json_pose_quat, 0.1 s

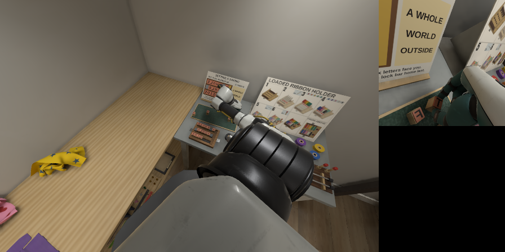R 258 -682 57, 0 0 -100, -51 -86 0, 6, tips 15 32 124, 17 61 125, 6 44 66, -9 40 58, -21 40 53. Base. Head -44 55. Camera 42 -57 737, 41 -39 -82, -70 -71 0
{"arm": {"position": [0.258, -0.682, 0.057], "rotation": [0.001, 0.965, -0.264, -0.001], "gripper": 0.006, "thumb": [0.015, 0.032, 0.124], "index": [0.017, 0.061, 0.125], "middle": [0.006, 0.044, 0.066], "ring": [-0.009, 0.040, 0.058], "little": [-0.021, 0.040, 0.053]}, "base": [0.000, 0.000, 0.000], "head": [-0.774, 0.966]}

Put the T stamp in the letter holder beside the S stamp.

{"arm": {"position": [0.257, -0.664, 0.082], "rotation": [0.001, 0.972, -0.234, -0.002], "gripper": 0.000, "thumb": [0.017, 0.047, 0.119], "index": [0.019, 0.046, 0.120], "middle": [0.006, 0.044, 0.063], "ring": [-0.009, 0.041, 0.057], "little": [-0.021, 0.040, 0.052]}, "head": [-0.772, 0.965]}
